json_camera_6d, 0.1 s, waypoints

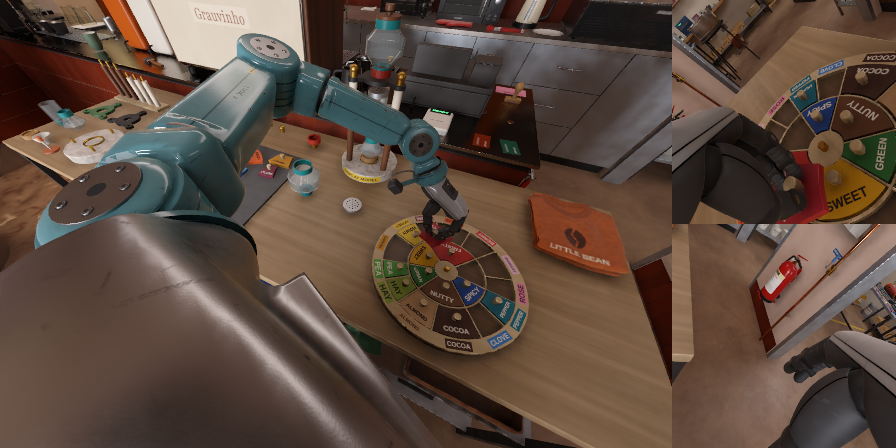R 490 413 80, 0 62 78, 95 -24 20, 96, tips 15 -12 123, 21 106 124, 4 106 125. L 234 16 531, -1 63 78, -87 -39 31, 7, tips 15 -36 124, 24 -59 125, 6 -56 125. Base. Head 52 52. Camera 522, 0 -62 -78
{"right": {"position": [0.490, 0.413, 0.080], "rotation": [-0.314, -0.742, 0.592, 0.949, -0.245, 0.197], "gripper": 0.096, "thumb": [0.015, -0.012, 0.123], "index": [0.021, 0.106, 0.124], "middle": [0.004, 0.106, 0.125]}, "left": {"position": [0.234, 0.016, 0.531], "rotation": [-0.497, 0.675, -0.546, -0.868, -0.391, 0.306], "gripper": 0.007, "thumb": [0.015, -0.036, 0.124], "index": [0.024, -0.059, 0.125], "middle": [0.006, -0.056, 0.125]}, "base": [0.000, 0.000, 0.000], "head": [0.902, 0.901]}

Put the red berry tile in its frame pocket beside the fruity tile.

{"right": {"position": [0.490, 0.413, 0.080], "rotation": [-0.315, -0.743, 0.590, 0.949, -0.245, 0.197], "gripper": 0.096, "thumb": [0.015, -0.012, 0.123], "index": [0.021, 0.106, 0.124], "middle": [0.004, 0.106, 0.125]}, "left": {"position": [0.307, 0.018, 0.535], "rotation": [-0.498, 0.678, -0.540, -0.867, -0.389, 0.312], "gripper": 0.000, "thumb": [0.015, -0.042, 0.123], "index": [0.023, -0.056, 0.125], "middle": [0.006, -0.053, 0.124]}, "base": [0.000, 0.000, 0.000], "head": [0.898, 0.901]}
